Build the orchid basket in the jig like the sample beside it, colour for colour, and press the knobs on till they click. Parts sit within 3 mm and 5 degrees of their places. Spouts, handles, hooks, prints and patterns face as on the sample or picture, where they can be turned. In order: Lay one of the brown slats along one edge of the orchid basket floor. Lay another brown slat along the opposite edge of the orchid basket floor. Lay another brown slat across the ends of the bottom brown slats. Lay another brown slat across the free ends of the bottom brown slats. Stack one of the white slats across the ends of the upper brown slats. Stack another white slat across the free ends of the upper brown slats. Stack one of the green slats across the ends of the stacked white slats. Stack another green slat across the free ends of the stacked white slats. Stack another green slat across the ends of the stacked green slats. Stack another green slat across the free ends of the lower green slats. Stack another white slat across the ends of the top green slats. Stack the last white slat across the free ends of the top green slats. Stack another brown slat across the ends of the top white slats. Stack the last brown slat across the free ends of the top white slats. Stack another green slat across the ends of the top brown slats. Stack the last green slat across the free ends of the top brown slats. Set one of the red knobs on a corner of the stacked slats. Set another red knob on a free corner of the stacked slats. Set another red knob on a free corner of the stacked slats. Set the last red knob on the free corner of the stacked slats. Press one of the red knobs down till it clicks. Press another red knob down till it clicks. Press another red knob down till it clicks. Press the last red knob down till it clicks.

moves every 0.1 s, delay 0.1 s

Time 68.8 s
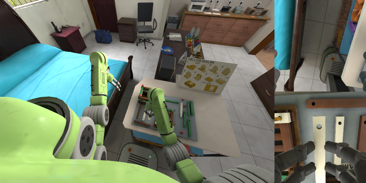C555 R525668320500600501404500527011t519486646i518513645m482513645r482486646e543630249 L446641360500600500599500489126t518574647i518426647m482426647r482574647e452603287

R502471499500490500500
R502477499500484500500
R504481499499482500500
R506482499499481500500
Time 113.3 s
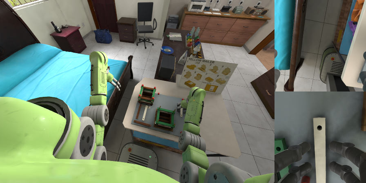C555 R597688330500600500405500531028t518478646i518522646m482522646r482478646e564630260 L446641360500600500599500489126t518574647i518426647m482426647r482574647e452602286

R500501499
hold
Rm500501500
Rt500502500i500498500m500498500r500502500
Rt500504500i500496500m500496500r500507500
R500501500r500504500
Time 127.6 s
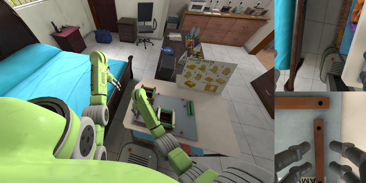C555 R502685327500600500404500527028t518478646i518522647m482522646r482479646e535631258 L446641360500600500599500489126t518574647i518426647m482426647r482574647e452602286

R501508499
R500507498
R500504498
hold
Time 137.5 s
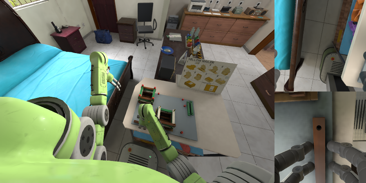C555 R511688303500600500471500404017t518484646i518517646m482519647r482485646e546632234 L446641360500600500599500489126t518574647i518426647m482426647r482574647e452602287

Rt500504500i500496500m500494499r500503500
Rt500504499i500493498m500491497r500507498
R500497499t500510495i500484493m500483493r500517493
R500487498t500515492i500476488m500476489r500524488
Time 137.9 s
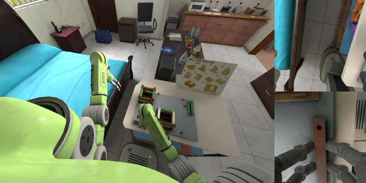C555 R511687303500600500471500404012t518486646i518514646m482515646r482487646e546632234 L446641360500600500599500489126t518574647i518426647m482426647r482574647e452602287

R501474499t500514493i500479490m500479490r500522489
R502462499i500478490m500478490r500522489
R503453500t500515493i500477489m500477489r500523488
R509450502500499500500
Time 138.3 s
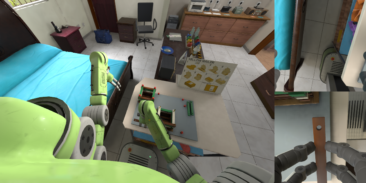C555 R512673303500600501471501404011t518487645i518514646m482515646r482488646e545626235 L446641360500600500599500489126t518574647i518426647m482426647r482574647e452602287

R517451505
R529459509
R538469513
R545481515499499500500e504487508
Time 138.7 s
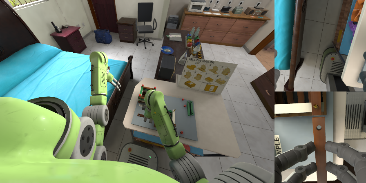C555 R523655307499600501472501404011t518487645i518514646m482515646r482488646e546616237 L446641360500600500599500489126t518574647i518426647m482426647r482574647e452602287

R549492516e504496509
R550500517e505500510
R549503517e506500512
R548506517e507501513
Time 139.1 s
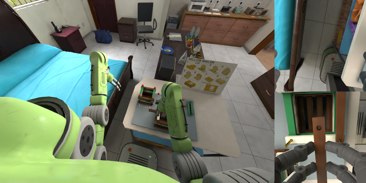C555 R547654315499600500473499404011t518487645i518514646m482515646r482488645e548615241 L446641360500600500599500489126t518574647i518426647m482426647r482574647e452602287

R545508515501499499500e508502514
R535509511e507505512 Le500499501
R523509507e505503507
R511506503e502500504
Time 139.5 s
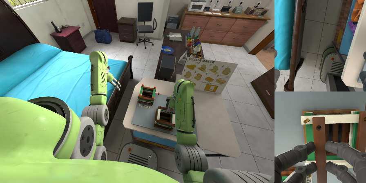C555 R560657320499600500474500404011t518487645i518514646m482515646r482488645e551616246 L446641360500600500599500489126t518574647i518426647m482426647r482574647e452602286

Re501500501
hold
R500499499
R500499500
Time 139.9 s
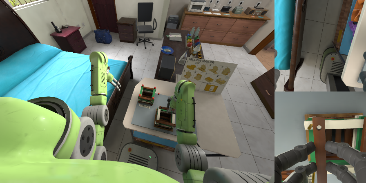C555 R561658320500600500474500404011t518487645i518514646m482515646r482488645e551616246 L446641360500600500599500489126t518574647i518426647m482426647r482574647e452602287

R500500505500501500500
R500501509500502500500
R500502510500502500500
R500504507
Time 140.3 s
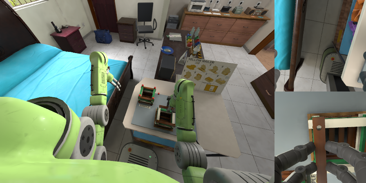C555 R561659324500600500471500404011t518487645i518514646m482515646r482488645e552616249 L446641360500600500599500489126t518574647i518426647m482426647r482574647e452602286

R500505503
R500507500
R500512499
R500517499
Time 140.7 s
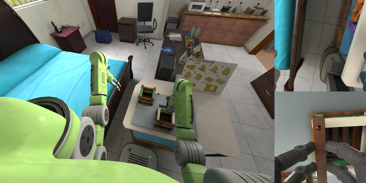C555 R561664325500600500471500404011t518487645i518514646m482515646r482488645e552618250 L446641360500600500599500489126t518574647i518426647m482426647r482574647e452602287

R500517499
R500514499
R501508499
hold
